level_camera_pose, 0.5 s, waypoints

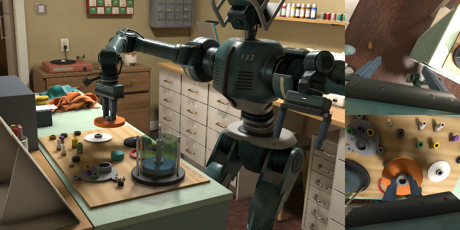R -216 418 1455, -1 100 1, -71 -2 70, 30. L 335 355 1051, -25 94 -24, -69 0 72, 110. Base. Camera 575, 1 27 96, 100 -2 0
R446605614499600501429498570030 L584589513475594476431500572110 B500500500

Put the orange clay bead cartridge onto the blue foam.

R479594581500600501429499571024
